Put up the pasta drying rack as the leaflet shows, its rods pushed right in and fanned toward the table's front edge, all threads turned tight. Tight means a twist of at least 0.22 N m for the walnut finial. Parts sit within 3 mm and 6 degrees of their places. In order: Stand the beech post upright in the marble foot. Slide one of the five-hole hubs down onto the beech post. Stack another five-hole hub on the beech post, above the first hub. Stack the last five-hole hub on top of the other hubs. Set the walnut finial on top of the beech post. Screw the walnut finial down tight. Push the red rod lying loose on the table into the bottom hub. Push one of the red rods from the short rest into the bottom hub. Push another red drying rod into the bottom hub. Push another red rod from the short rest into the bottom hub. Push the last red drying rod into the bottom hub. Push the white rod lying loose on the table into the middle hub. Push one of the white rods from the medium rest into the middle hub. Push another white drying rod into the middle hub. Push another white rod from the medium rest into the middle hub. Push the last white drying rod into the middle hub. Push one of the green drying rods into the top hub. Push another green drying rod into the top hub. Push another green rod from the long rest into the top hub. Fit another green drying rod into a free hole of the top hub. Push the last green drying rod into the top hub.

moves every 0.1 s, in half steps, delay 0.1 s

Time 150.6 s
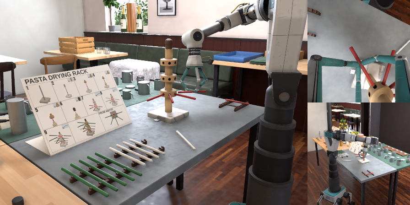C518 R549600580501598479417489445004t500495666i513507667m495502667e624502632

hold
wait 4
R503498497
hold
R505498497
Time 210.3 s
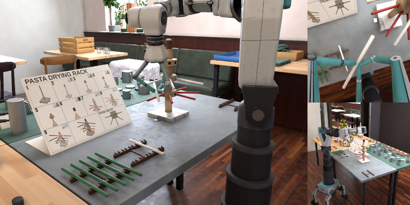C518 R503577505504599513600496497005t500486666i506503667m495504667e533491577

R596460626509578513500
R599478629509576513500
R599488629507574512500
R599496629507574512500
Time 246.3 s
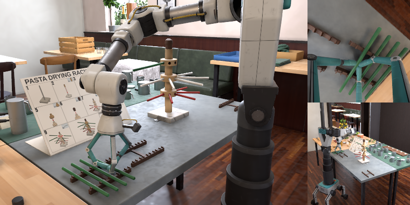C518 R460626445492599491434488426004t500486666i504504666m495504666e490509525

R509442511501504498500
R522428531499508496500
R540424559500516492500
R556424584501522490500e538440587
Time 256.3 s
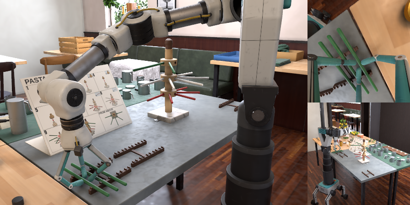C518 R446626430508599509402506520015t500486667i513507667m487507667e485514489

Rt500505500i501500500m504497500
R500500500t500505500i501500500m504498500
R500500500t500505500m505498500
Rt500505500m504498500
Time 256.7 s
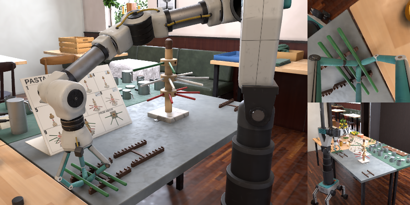C518 R446626430508599509402506520009t500492668i513508668m492504667e485514489

Rt500506499m504498500
Rt500502499m501500500
Rt500503497i495497497m504498497
Rt500506495i491495495m507496495
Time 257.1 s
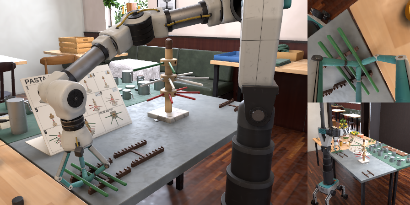C518 R447626430508599509402506520007t500494668i514508668m494503668e485514489

R501494498t500508494i489493494m509495494
R502480499t500505497i492495496m506497497
R506458502
R512430510
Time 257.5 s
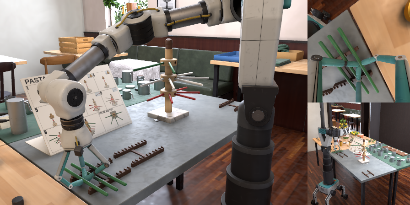C518 R447624430508599509402506520004t500495667i513508667m495502667e485512490

R527406528t500505497
R546388550
R564380568e502398604
R574374577t500506496m506497496e513392611
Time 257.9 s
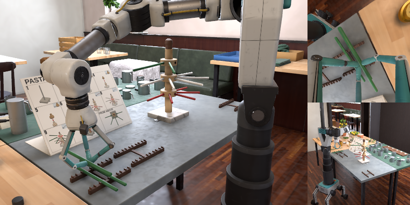C518 R451610435507599509402505520004t500495667i513508667m495502667e484503498

R579374582t500507496i491494495m507497496e524394615
R580374585i490494495m508496495e533402613
R581378589t500507496e543410614
R583380591e552412610
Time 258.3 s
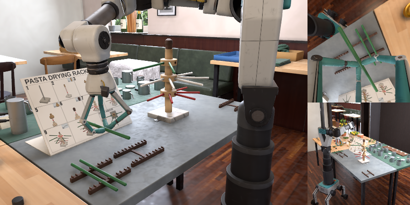C518 R463590448506599509402505520004t500495667i513508667m495502666e487485516

R584384594e563416611
R585390596
R588398603501500498500
R590408610498500499500
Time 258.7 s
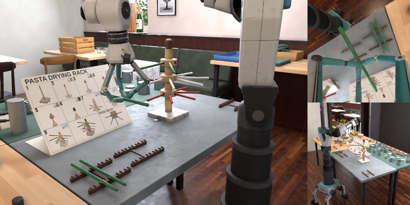C518 R476572464506599509402505520004t500495667i513508667m495502666e496471535

R592422619496502501500e618462635
R594438626495502503500e636474637
R594452632495502505500
R595462634494502507500
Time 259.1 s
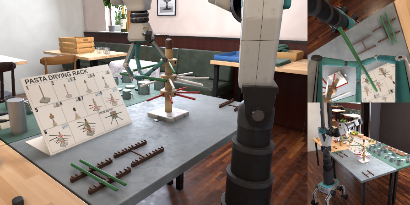C518 R493559487504600506402503520004t500495667i513508667m495502666e521463562

R597472637492502506500
R599478636492502506500e720556619
R602484632493502504500e732574598
R608490628495502505500e744592572
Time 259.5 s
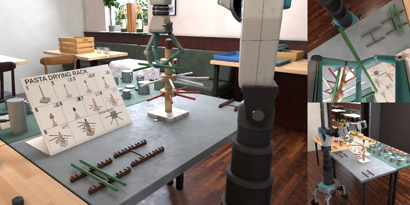C518 R506555507500600501402500521004t500495667i513508667m495502666e546468579

R614498621495500505500
R619506616497500503500
R625514610497500503500
R628520606
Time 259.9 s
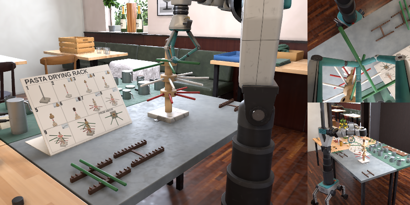C518 R527555529496600496402497522004t500495667i513508667m495502666e597492588

R623524596499502502500
R611524587500502500500
R582524572e644566414
R545524560e591516442
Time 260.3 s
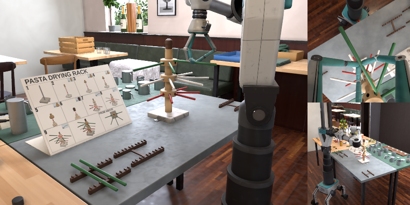C518 R543559542494600495403495523004t500495667i512508667m495502666e623511578

R516522548e550482470
R497516532t500504497i494494496m505498497e526478489
R493510517e516478496
Re507486498
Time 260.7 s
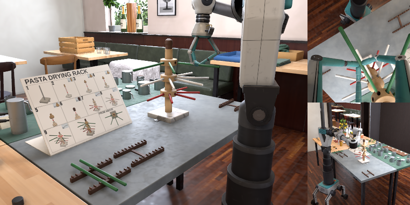C518 R547563550495600495403496523004t500495667i513508667m495502666e635511571

R498500499i493496496
hold
hold
hold
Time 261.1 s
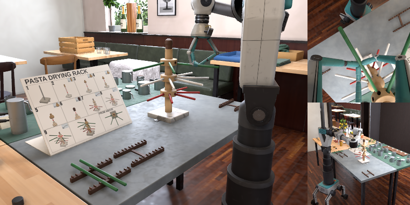C518 R547563551495600495403496523004t500495666i513508667m495502666e635510571

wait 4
R499498498
hold
hold
R499498498501498502500
R499496498503494505500
R496496499505492505500
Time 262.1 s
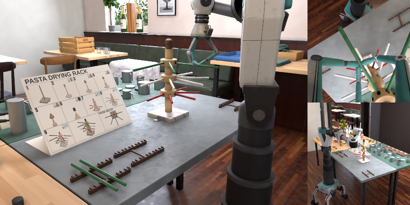C518 R546563551495600495403496523004t500495666i513508667m495502666e635510571

R493496502
R493498504
R493498504
R495498503
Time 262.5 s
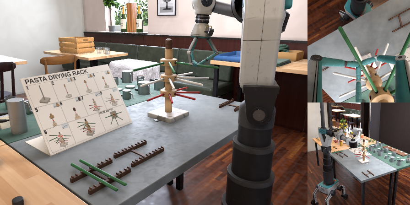C518 R545563552493600497402493519004t500495666i513508667m495502666e635510571

R496498501
R495498503
R493498504
R490498506
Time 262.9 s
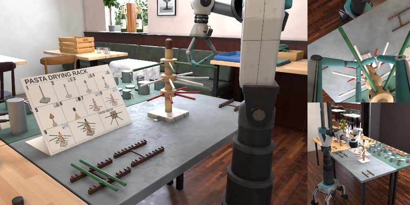C518 R544563553493600497402493519004t500495666i513508667m495502666e634509572

R490498507
R490498507
R490498507
R490498507
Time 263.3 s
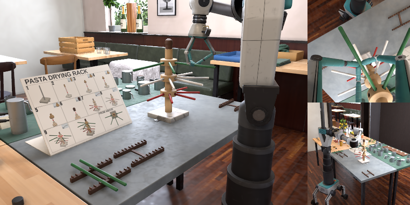C518 R543563554493600497402494519004t500495666i513508667m495502666e633509572

R490496507
R490496507
R490496507
R490498506
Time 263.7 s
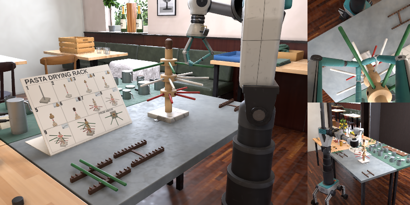C518 R541563556493600497402493519004t500495666i513508667m495502666e631508574

hold
hold
hold
Ri494496497
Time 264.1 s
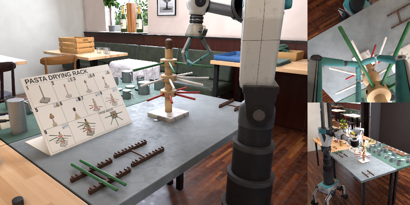C518 R540563556493600497402493519004t500494666i513507667m495502666e631507574

R501496498t500502499i498499499m502499499
R501494498t500499500i500501500m499500500
R501492498t500498500i501501500m499501500
R501482496t500498500i501501500m498501500e505512497
R502472492500502500500t500498500i502501500m498501500
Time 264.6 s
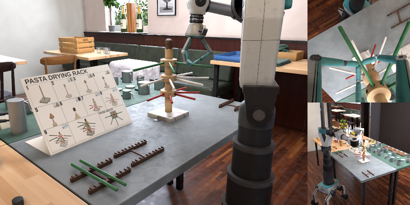C518 R540562557493600497402493519007t500493667i514508668m494502667e631507574

R497458481500506500500t500493500i505503500m494504500
R489450464501512498500t500490501i506503500m491506501
R469458441499522498500i503502500
R446472419499534496500i499500500
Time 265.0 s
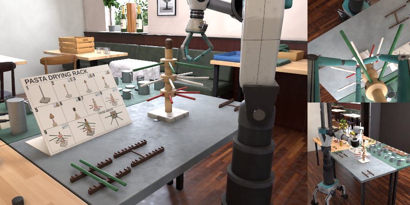C518 R540557554492600498403493522020t500485667i519511668m488506667e628507576

R423488396499546496500i497498500
R410496377500552494500i497498500
R402506367499558496500
R399516362499560496500m500501500e280422528
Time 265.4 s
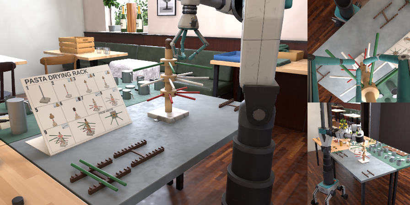C518 R529554540495600499410496543025t500482668i517510668m484509667e607497586

R401530363501562498500e273428501
R402542367501564498500
R405558372501564498500
R408570375501564498500
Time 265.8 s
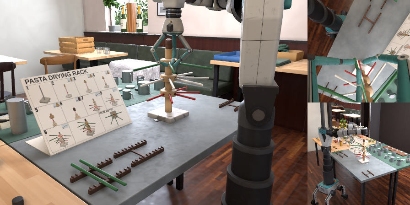C518 R511559516498600502432497574024t500482668i517510667m484510668e558482586

R411580380500562500500e315504428
R412584382502562501500e326518416
R414588383502560501500e343526407
R414588383502560501500
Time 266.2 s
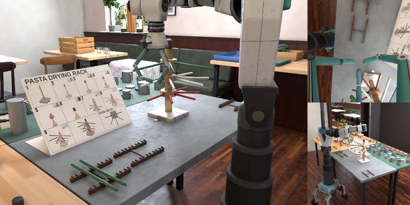C518 R498570499501600503458497591024t500482668i517510667m484510668e533482576

R416592383502560501500
R412588384504562501500
R414588385504562501500
R414588385506560502500
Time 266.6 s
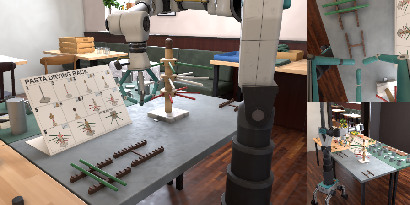C518 R484585481503600505490496599024t500482668i517510667m484510668e509489558

R414588385505560504500
R414588385505560504500
R414588385505560504500e442566366
R415586387505560504500
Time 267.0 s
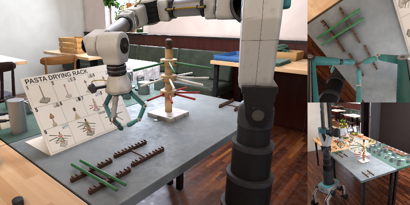C518 R470600462506600507524492597024t500482668i517510667m484510668e494500536

R421580395507554504500
R430572408505550504500
R444558426505540504500
R457544445503530503500
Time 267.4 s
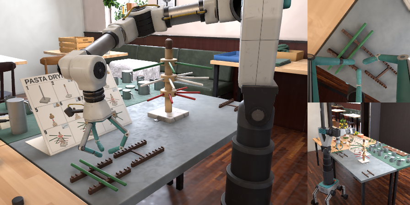C518 R456615443508599509556488582024t500482668i517510667m484510668e486513509

R472526465503518503500
R483514479501510502500
R493506490
R497502495499502502500
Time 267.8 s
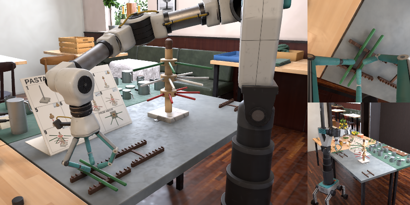C518 R451620437509599510565487575024t500482668i517510667m484510668e486516503

hold
hold
hold
hold
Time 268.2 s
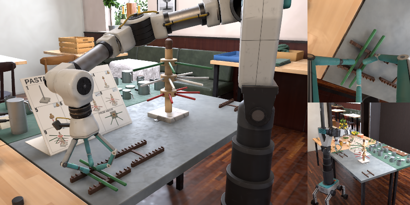C518 R450620437508599509565488575024t500482668i517510667m484510668e486516502

hold
hold
hold
R502498499
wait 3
R502506499
R502514499500502500500
R503524497
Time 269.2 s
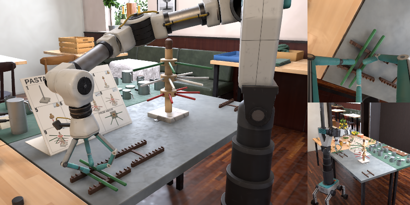C518 R451621437508599509565488575024t500482668i517510667m484510668e486517502

R501528496t500503500i498499500m502498500
R501526496t500505500i496497500m504497500
R502520499t500505500i496497500m504497500
Rt500505500i496498500m504498500
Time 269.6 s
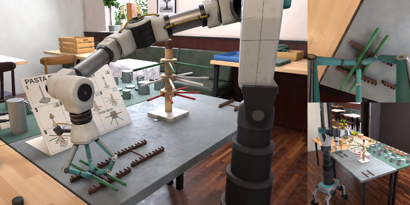C518 R451625437508599509566488574017t500486668i514508667m487507667e487519501

R502504499t500501500i496498500m504498500
Rt500499500i496498500m504498500
Ri496497500m504497500
Ri496497500m504497500
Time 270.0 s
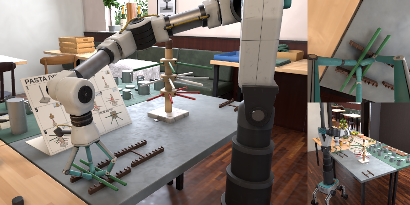C518 R451626437508599509566488574011t500486668i509506668m491506668e487520501

Ri496497500m504497500
Ri496497500m504497500
Ri495497500m505496500
Rt500502499i498498498m502498498
Rt500506497i495496496m505496496
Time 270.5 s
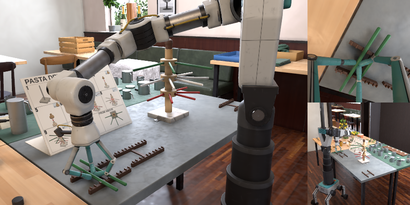C518 R451626437508599509566488574006t500485668i506504669m495504669e487520501

R501494498t500509495i492494493m508494493
R501480498t500509495i491494493m509494493
R504456501502504501500
R510426509502508501500
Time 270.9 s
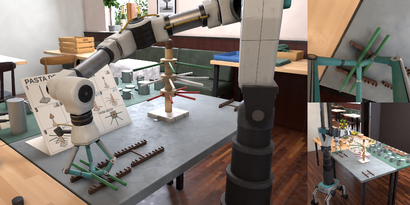C518 R451625437508599509566488574004t500487666i505504667m495504667e487519501

R522400525503520503500
R538378544503532505500
R550366560505544505500
R557358570507550506500
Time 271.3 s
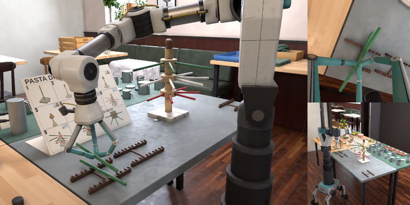C518 R454609441507599509575489566004t500487666i505504667m496504667e486510509

R561354573507554506500
R563354573507554506500
R563354573507554506500
R564356576509556505500e542406582
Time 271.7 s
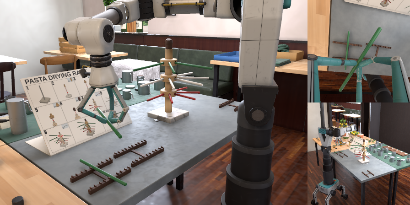C518 R465583455505599510592492537004t500487666i505504667m496504667e491491529

R567360581509556505500e551408585
R573370587507558506500e563414588
R583384598506560508500
R590404608506562508500
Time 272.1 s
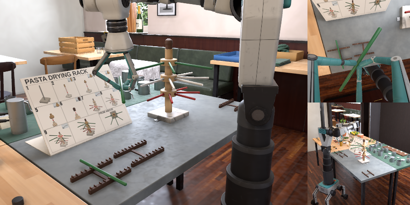C518 R476561469504599512600496506004t500487666i505504667m496504667e500477544

R596422618506562508500
R602444626508560508500
R605464631506558508500
R609480632506556508500e646498615
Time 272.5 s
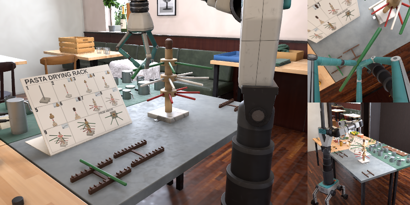C518 R492551490502599514596502472004t500487666i505504667m496504667e519470563

R608492634506556508500e662510611
R609496632506554508500e675520601
R609498632506554508500e692538593
R609498632506554508500e710554581
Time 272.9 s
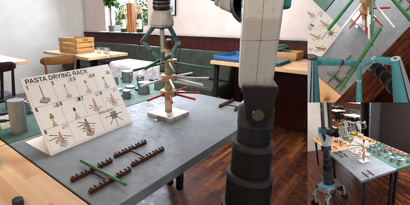C518 R507550510501599515585507447004t500487666i505504667m496504667e539471577

R609500632506554508500e725572565
R609502632506554510500e738588539
R609506632506554510500
R609512632506554510500
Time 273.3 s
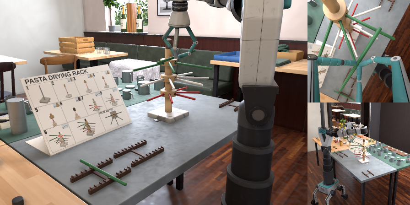C518 R525550532501599517564513424004t500487666i505504667m496504667e574481588

R609518632506554510500
R607524629504554509500
R606528627504554509500e720584401
R604530626506552510500e706536385
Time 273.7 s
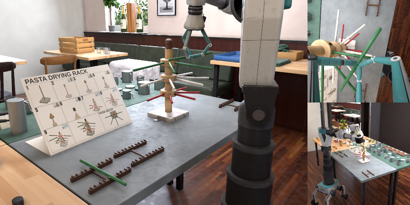C518 R542554554500598518538517409004t500487666i505504667m496504667e613500583

R596530618506548510500e678486383
R583524604506542508500e637466397
R555522580507532506500e588470429
R520524553505522505500
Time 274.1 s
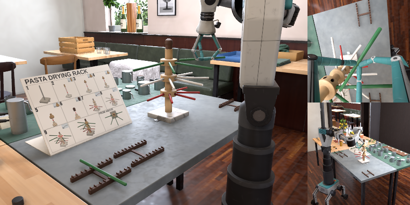C518 R557559573499598519511519402004t500487666i505504667m496504667e642503566

R495524532503514503500
R486518515
R486510504
hold
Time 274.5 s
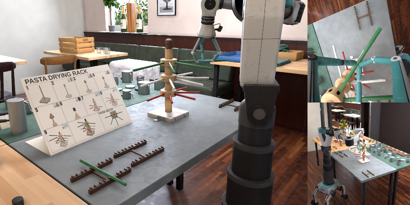C518 R557562579499598520503520402004t500487666i505504667m496504667e647501563

R497500497
hold
hold
hold
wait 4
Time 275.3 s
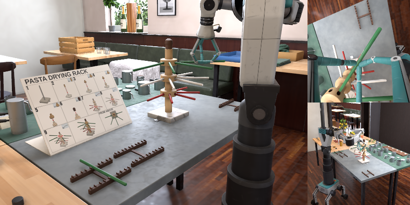C518 R557563579499598521503521402004t500487666i505504667m496504667e646501563

R497496497
hold
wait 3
R499498498
R494496498500498500500
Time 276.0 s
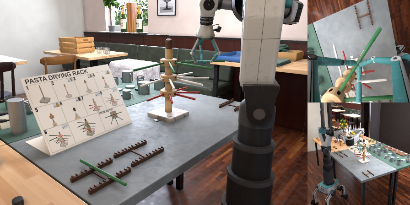C518 R556563579499598521503521402004t500487666i505504667m496504667e645501564

R490496497
R488496497
R488496497
hold
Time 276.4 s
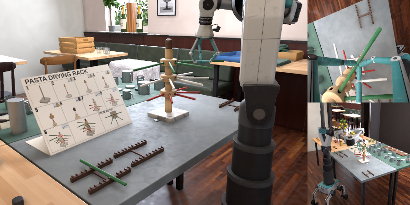C518 R555563579499598521504521402004t500487666i505504667m496504667e644500565

R492498498
R494498498
R492498498
R490498497
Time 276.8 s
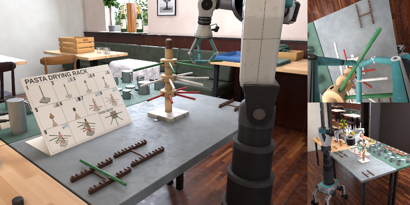C518 R554563579499598521504521402004t500487666i505504667m496504667e643500566

R487498496
R485498496
R484498498
R484498498
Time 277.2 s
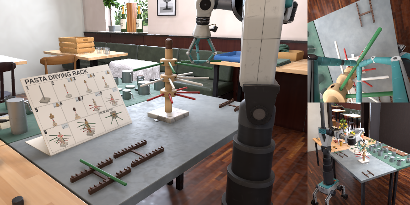C518 R552563579499598521504521402004t500487666i505504667m496504667e641500567

R486496498
R485496496
R487496496
R485498496
